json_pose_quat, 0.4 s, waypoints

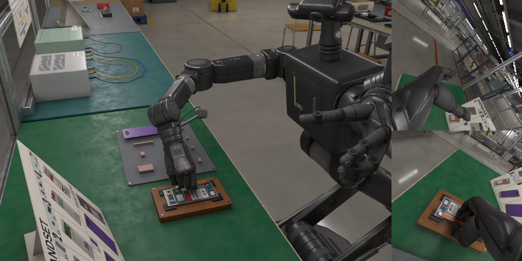R 517 101 25, -20 -2 -98, 4 100 -3, 0, tips 17 35 106, 19 55 108, 7 43 70, -10 41 62, -22 39 56. L 417 496 380, 99 -6 -15, -4 -99 11, 96, tips 15 12 123, 21 -106 124, 4 -106 125, -13 -107 122, -28 -104 102. Base. Camera 752 903 665, -26 -84 -48, -96 30 0
{"right": {"position": [0.517, 0.101, 0.025], "rotation": [0.098, -0.021, -0.995, 0.011], "gripper": 0.000, "thumb": [0.017, 0.035, 0.106], "index": [0.019, 0.055, 0.108], "middle": [0.007, 0.043, 0.070], "ring": [-0.010, 0.041, 0.062], "little": [-0.022, 0.039, 0.056]}, "left": {"position": [0.417, 0.496, 0.380], "rotation": [0.056, 0.757, 0.022, 0.651], "gripper": 0.096, "thumb": [0.015, 0.012, 0.123], "index": [0.021, -0.106, 0.124], "middle": [0.004, -0.106, 0.125], "ring": [-0.013, -0.107, 0.122], "little": [-0.028, -0.104, 0.102]}, "base": [0.000, 0.000, 0.000]}

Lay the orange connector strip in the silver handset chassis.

{"right": {"position": [0.517, 0.102, 0.024], "rotation": [0.097, -0.021, -0.995, 0.010], "gripper": 0.001, "thumb": [0.017, 0.036, 0.105], "index": [0.019, 0.053, 0.107]}, "left": {"position": [0.417, 0.495, 0.381], "rotation": [0.055, 0.757, 0.021, 0.651]}, "base": [0.000, 0.001, 0.001]}
